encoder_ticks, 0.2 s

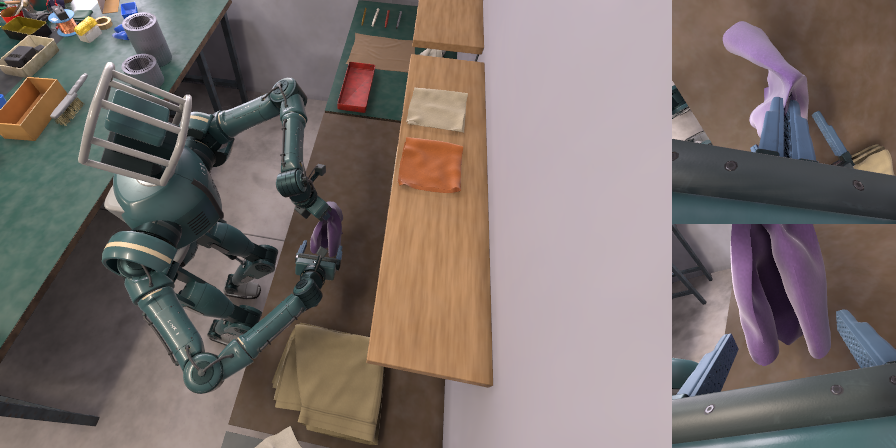R joints 73 45 -79 100 127 -44 -58, 468 -17 926, 0 89 -45, 100 0 0, 100. L joints 117 15 -99 97 94 -94 -48, 466 45 1017, 33 21 -92, 78 -61 14, 3. Torso joints 310. Base. Camera 598 -537 1929, -9 52 -85, 99 17 0
2874,2556,1152,3182,3492,1542,1391,100,3383,2222,923,3156,3121,973,1507,3,310,0,0,2048

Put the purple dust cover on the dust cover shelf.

2865,2537,1149,3177,3480,1558,1394,100,3383,2222,923,3156,3121,973,1507,4,310,0,0,2048
